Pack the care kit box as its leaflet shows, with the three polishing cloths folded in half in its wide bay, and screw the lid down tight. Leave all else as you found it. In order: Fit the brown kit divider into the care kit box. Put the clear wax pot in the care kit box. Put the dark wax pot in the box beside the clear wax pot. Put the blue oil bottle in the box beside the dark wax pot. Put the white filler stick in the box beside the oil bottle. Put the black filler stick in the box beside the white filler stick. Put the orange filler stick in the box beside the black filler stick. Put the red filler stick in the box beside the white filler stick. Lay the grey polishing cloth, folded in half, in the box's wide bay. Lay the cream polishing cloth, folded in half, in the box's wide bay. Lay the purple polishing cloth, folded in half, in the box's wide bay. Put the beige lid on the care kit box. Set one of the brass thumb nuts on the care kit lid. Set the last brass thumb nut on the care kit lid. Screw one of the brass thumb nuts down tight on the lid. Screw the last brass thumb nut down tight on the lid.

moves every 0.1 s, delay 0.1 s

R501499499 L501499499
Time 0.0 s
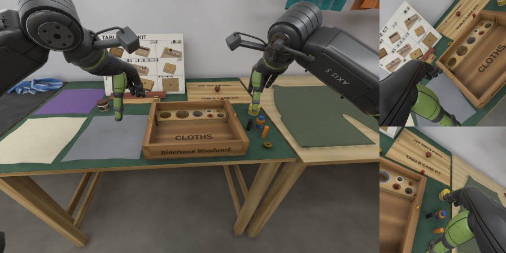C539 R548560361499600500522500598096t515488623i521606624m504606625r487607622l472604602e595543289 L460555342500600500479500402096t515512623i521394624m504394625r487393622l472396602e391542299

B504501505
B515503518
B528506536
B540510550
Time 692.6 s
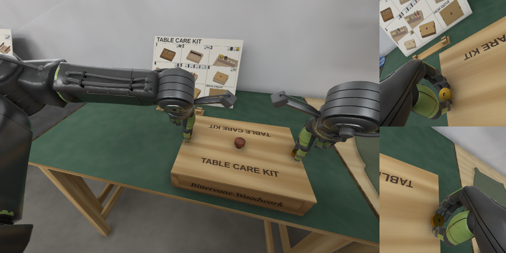C539 R574583324500600500562500579016t515527624i523561625m505555624r490541557l478541552e616521254 L497583343500600501499501400019t514473624i523440625m506439625r490457556l478458550e421532316

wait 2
R500498499500502500500i497481492r500502499
R499498499500504500500
R499498499500505500500 Lt501481494i499508497m500509496
R499498499500505500500 Lt500485496i500506498m500507497
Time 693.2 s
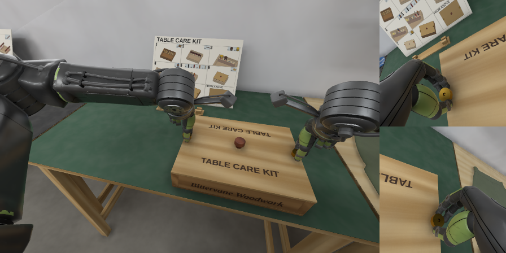C539 R574583324500600500564500577016t515527624i524561625m504555624r490543556l478542551e616521255 L498583343500600501498501400019t515473624i523440625m506439625r490457556l478458550e421532316

R499498499500505500500
R499498499500505500500 Lt501483496m499508497
R500498499500504500500 Lt501481494i498508497m499510496
R500498499500504500500 Lt501479493i498509497
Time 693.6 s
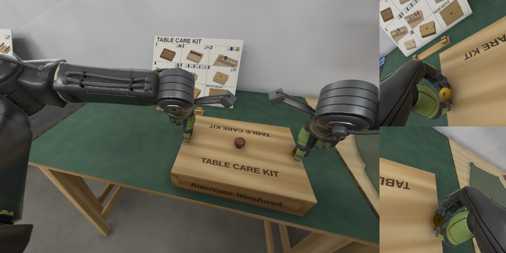C539 R574583324500600500569500572016t513527624i524561625m504555624r490543556l478542551e614520256 L497583343500600501499501400019t514473624i524440625m506438625r490457556l478458550e421532316

R499498499500505500500
R499498499500505500500 Lt501483495i499507498m500509497
R499498499500505500500 Lt501485496i499506498m500508497
R500498499500505500500
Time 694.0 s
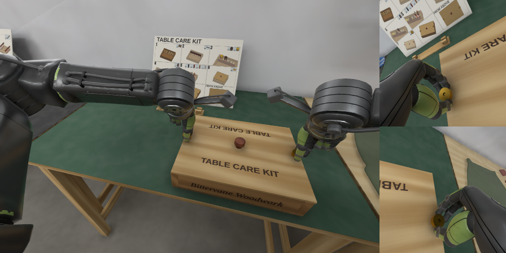C539 R574583324500600500574500568016t512527624i524560625m504555625r490543556l478542551e613519258 L498583343500600500498501400019t515473624i524439625m505438625r490457556l478458550e421532316

R500498499500505500500
R500498499500505500500
hold
R499498499500502500500
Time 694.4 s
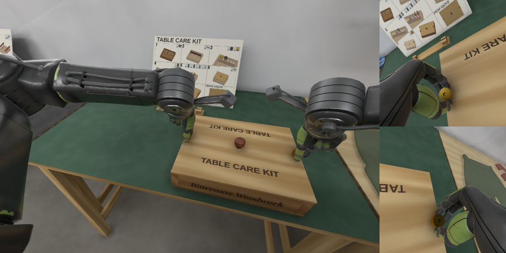C539 R574583324500600500578500562015t511527624i524560625m504555625r490543556l478542551e612519259 L498583343500600501498501400019t515473624i524439625m505438626r490457556l478458550e421532316

R499498499500502500500t509533487i496481492
R499498500500502500500
Rm501487493
R499498499500502500500
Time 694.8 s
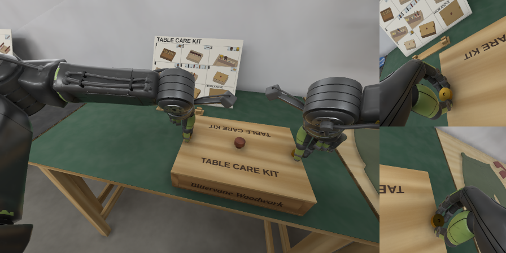C539 R574583324500600500580500560014t512528624i523560625m504554624r490543556l478542551e611518260 L497583343500600501498501400019t515473624i524439625m505438626r490457556l478458550e421532316

R499498499500503500500
R499498499500504500500
Rt510532487m502489494
hold
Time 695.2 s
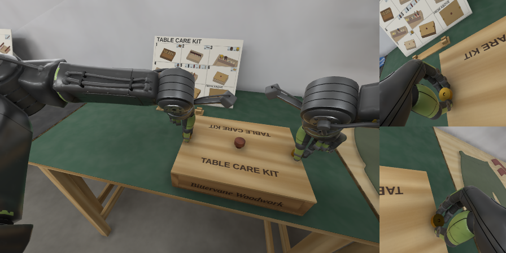C539 R574583324500600500582500557014t511528623i523561625m504553624r490543556l478542551e611518260 L497583343500600500498501400019t515473624i524439625m505438626r490457556l478458550e421532316

hold
Lt502483495i498508498m500510496
Ri497479490 Lt502480494i498509497m500511495
Lt502478493i498510497m500512495
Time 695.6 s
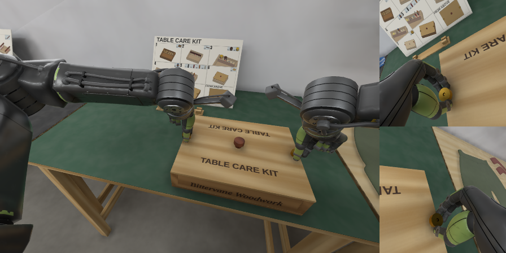C539 R574583323500600500583500556015t514528624i523561625m508554624r490543556l478542551e610518261 L497583344500600501499501400019t514473624i524439625m505438626r490457556l478458550e420532316

hold
Ri501480491m498493496
Rm499495498
hold
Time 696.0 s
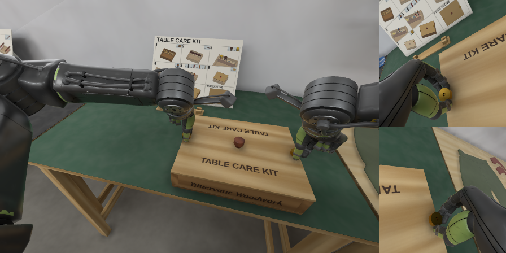C539 R574583323500600499583500556011t516529623i520561625m506549622r490543556l478542551e610518261 L497583344500600501499501400019t514473624i524440625m505438625r490457556l478458550e420532316

R498498501501500500500t504533486i497472489m500497501
hold
Rt504530487i496472489m499492495
hold
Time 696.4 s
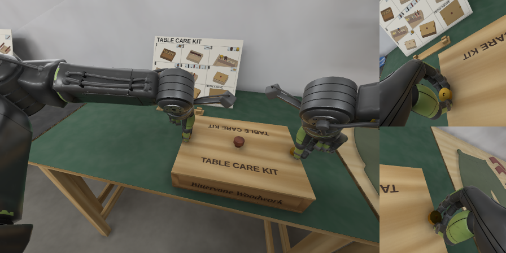C539 R575583323500600500583500555006t516533623i524564626m506545622r490543556l478542551e610518261 L497583344500600501499501400019t514473624i524440625m505438625r490457556l478458550e420532316

hold
Rt505528488m500498498
Rt503519493i498480493m500499499
Rt501505499i500495499m500499500
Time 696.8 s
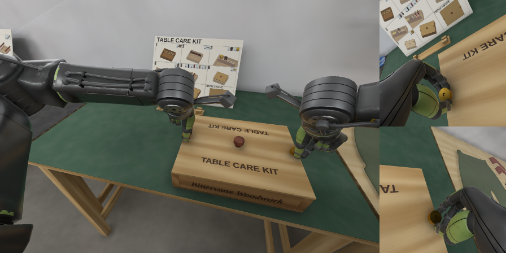C539 R575582324500600500583500555004t515533623i523564627m505541618r490543556l478542551e610518261 L497583344500600500499500400019t514473624i524440625m505439625r490457556l478458550e421532316

Rt500498500i500501500m500501500
Rt500497500i499503500m500504501
Rt500494500i499505499m500510502r500499501l500500501
Rt500485500i500512498m501521504r500498503l501498503
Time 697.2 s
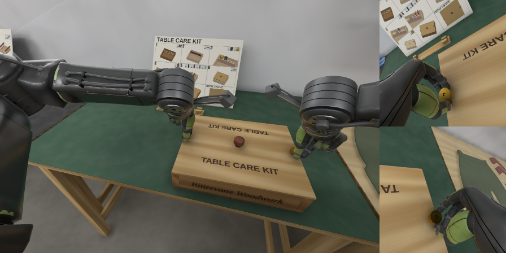C539 R574582324500600500583500556009t515531623i523567627m505543619r490543556l478542551e610518261 L497583344500600501499501400019t514473624i524440625m505439625r490457556l478458550e421532316

Rt500489501m501524505r500498507l501497504
Rt500494501i501504499m501522504r500500505l500499503
R500499499i501498500m501513503r500500502l500499502
Rr500500502l500500502
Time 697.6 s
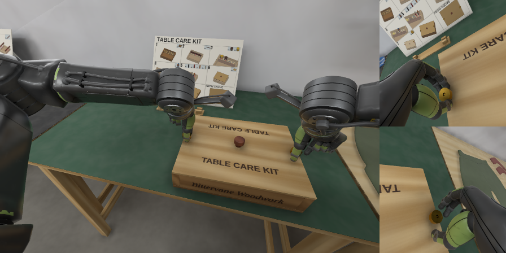C539 R574582324500600500583500556038t515520624i523577625m506569624r490542562l478540555e610518261 L497583343500600501499501400019t515473624i524440625m505439625r490457556l478458550e421532316

Ri500497500
Rm500501500
Ri500499500r500500502l500500502
hold
hold
Rr500499501l501500502
Rr500499501
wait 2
